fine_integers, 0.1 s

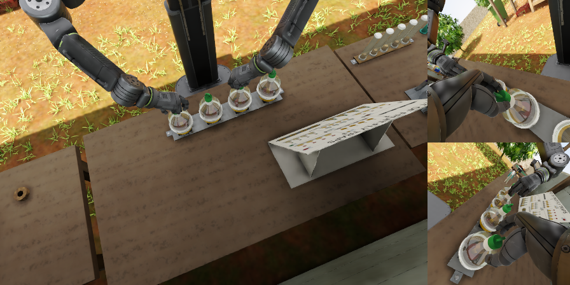R 504 -236 154, 0 0 -100, 7 100 0, 52, tips 12 6 104, 20 72 105, 5 72 105, -8 33 55, -18 32 50. L 504 14 153, -1 0 -100, 45 89 0, 18, tips 17 -24 104, 19 -57 105, 5 -54 105, -8 -36 47, -18 -35 43. Base. Camera 957 -201 841, -38 6 -92, 35 93 -8
50381,-23552,15351,-1098,-31396,76,5247,1220,647,10389,1981,7155,10514,491,7153,10520,-800,3327,5493,-1816,3244,5001,50365,1393,15293,-7204,-30515,46,1845,1735,-2420,10397,1906,-5695,10533,463,-5355,10472,-818,-3568,4674,-1823,-3479,4272,0,0,0

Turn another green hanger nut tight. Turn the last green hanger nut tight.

50354,-23544,15350,-1105,-31395,78,5251,1175,689,10387,1978,7175,10514,487,7191,10520,-801,3329,5507,-1785,3249,4942,50326,1461,15318,-5955,-30768,31,401,1002,-4809,9403,1781,-4134,10019,495,-4525,10139,-824,-3584,4647,-1795,-3481,4274,18,0,-1
